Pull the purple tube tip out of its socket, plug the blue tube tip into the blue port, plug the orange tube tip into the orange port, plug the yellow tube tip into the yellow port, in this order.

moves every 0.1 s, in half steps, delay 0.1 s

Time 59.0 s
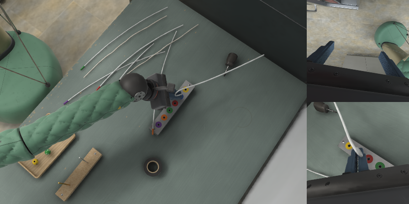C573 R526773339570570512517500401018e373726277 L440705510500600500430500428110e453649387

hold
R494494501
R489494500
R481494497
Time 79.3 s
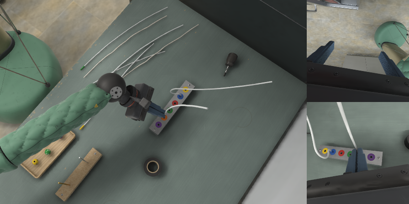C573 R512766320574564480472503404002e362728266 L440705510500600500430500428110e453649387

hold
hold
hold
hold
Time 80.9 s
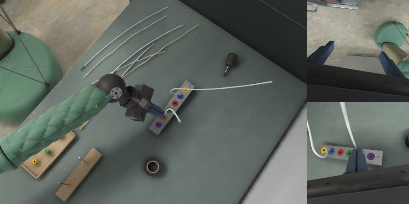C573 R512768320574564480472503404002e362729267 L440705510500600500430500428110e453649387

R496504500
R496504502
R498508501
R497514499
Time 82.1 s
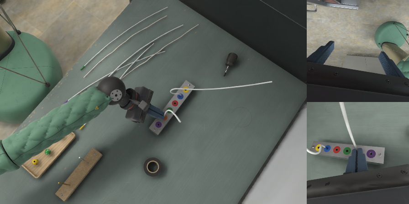C573 R512773320575563480472503404002e362733267 L440705510500600500430500428110e454650387

R497508499
R497502499
R497496499
R497492499
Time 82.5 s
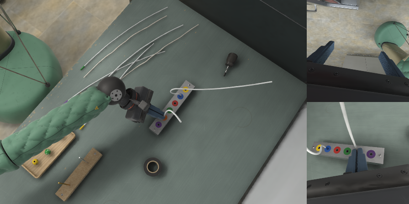C573 R512773320575563480472503404002e362732267 L440706510499600500430500428110e454650387

R497492499
R496492502
R496492502
hold
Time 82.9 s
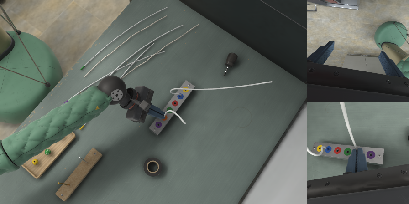C573 R512772320574564480472503404002e362731267 L440705510499600500430500428110e453649387

hold
hold
R497494499500500500516
hold
hold
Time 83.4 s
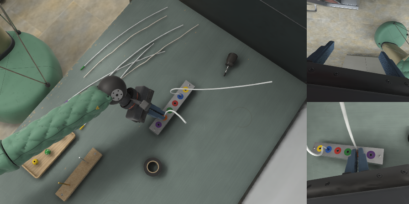C573 R512771320574565480472503404018e362731267 L440705510500600500430500428110e453649387

hold
R494496501
R486494504501498502500
R473488508498496505500
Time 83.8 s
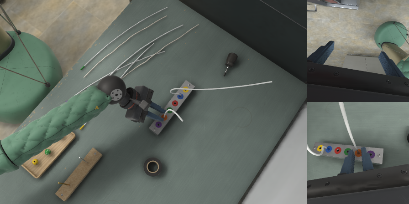C573 R511771320574565481472503404018e362731267 L440705510500600500430500428110e453649387

R456480509496496511500e491478489
R446480511496492515500e490468487
R447486508494488520500
R450494507492486526500
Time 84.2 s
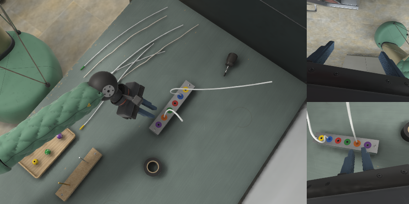C573 R502768322569570482477498403018e359726263 L440705510500600500430500428110e453649387

R455502502491484530500
R461504500490484531500
R460504498490482531500
R458504499490482533500
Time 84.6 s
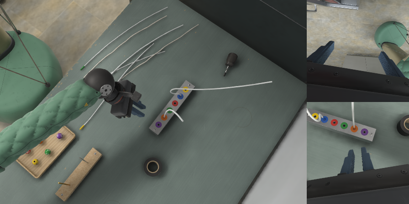C573 R492769323552584484493486401018e358717262 L440706510499600500430500428110e454649387

R457502497489482533500
R458504499489484533500e518476516
R460502498490484533500e515474515
R460500498490482531500e515480515
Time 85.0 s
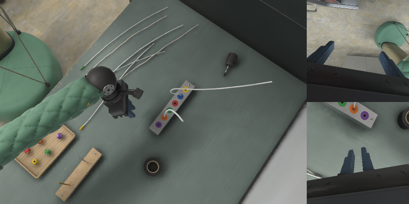C573 R485771322535592483507479403018e359712263 L440705510500600500430500428110e454649387

R458502499490482531500
R458500499490484533500
R460502498490484533500
R459500496490482531500
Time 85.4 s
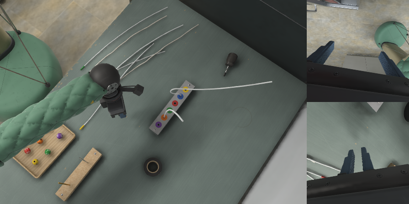C573 R475772322512597479528476407018e362706266 L440705510500600500430500428110e453649387

R459500496488482532500
R459498496488484532500
R459498496490484531500
R458500494490482531500
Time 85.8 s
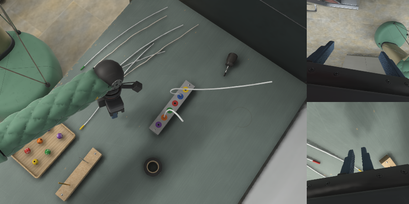C573 R467772321493595471545477414018e365703269 L440706510500600500430500428110e453649387

R459498496490482531500e520492522
R460498498490484531500e524472529
R462498497490484531500e526444539
R461496495488482532500e528428549
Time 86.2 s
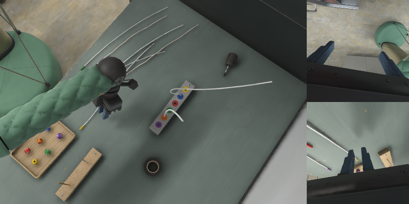C573 R458773320476589462561484422018e368694274 L440706510500600500430500428110e454649387

R461494495490482531500e531428556
R461494495490484531500e527434556
R463494495491486528500e525450552
R467496495492486526500e525470546
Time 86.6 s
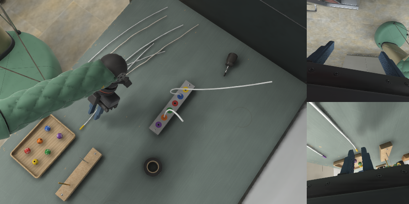C573 R451773319463580453572492431018e372681282 L440706510500600500430500428110e453649387

R474496496494490520500e520492531
R484496498497494512500
R490496498499496507500
R494498501499498503500
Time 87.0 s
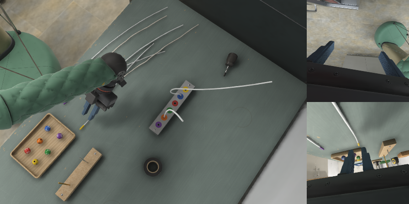C573 R447772318456573447577499436018e374675288 L440705510500600500430500428110e453649387

R496498502
hold
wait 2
R497502497
R494506492
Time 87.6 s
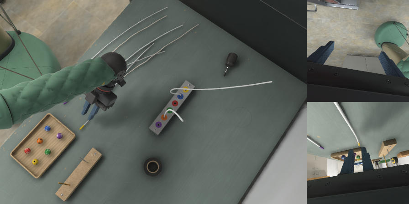C573 R447772319456572446577500437018e374675288 L440705510500600500430500428110e453649387

R489516485
R487524480500502500500
R487526481
R491522489
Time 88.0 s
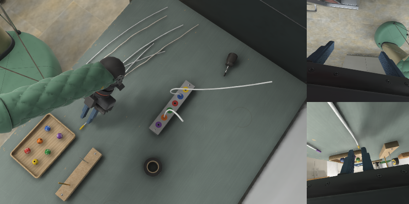C573 R445776316456572447577500436018e373678286 L440705510500600500430500428110e453649387

R493516494
R495510498
hold
hold
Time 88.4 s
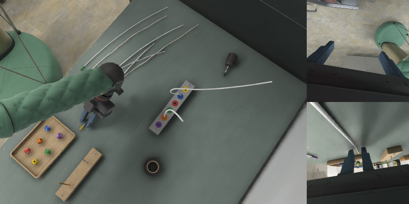C573 R444781314456572447577500436018e373680285 L440706510500600500430500428110e453649387

R497498499500500500482
hold
hold
hold
hold
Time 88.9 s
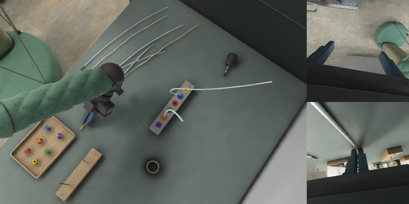C573 R444781314456572447577500436002e373680285 L440705510500600500430500428110e453649387

hold
R498492501499500498500e505502507
R498482501500502496500e502496504
R502468505502506490500e497492499
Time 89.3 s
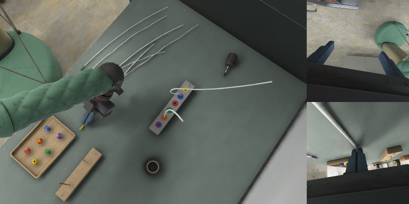C573 R444779314456572447576499436002e373679285 L440706510499600500430500428110e453649387

R507460510502510486500e494490496
R517464519502516479500e498494501
R527476527504518474500e503504503
R536486532504520470500e506510504
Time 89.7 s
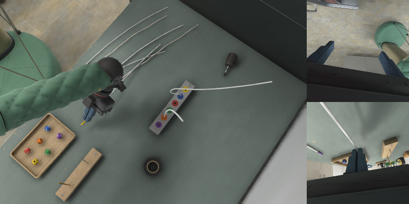C573 R449773318462580453568489428002e371675284 L440705510500600500430500428110e453649387

R538488531504520470500e509510505
R539488533506522469500e509510505
R537488534506520469500e509510505
R538488536505520467500e510510507
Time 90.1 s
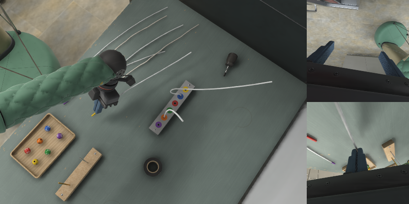C573 R458771325474588460552478418002e371675285 L440706510500600500430500428110e453649387

R539488535505522467500e510510507
R539488533506522469500e510510509
R541488532504520470500
R542486532503520468500
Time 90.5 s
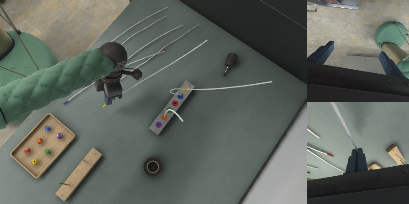C573 R467769332490593466532471410002e372674286 L440706510499600500430500428110e453650387

R544486531505520467500
R545488528505520467500
R548490525504520470500e516510517
R554488522504522470500e518508521
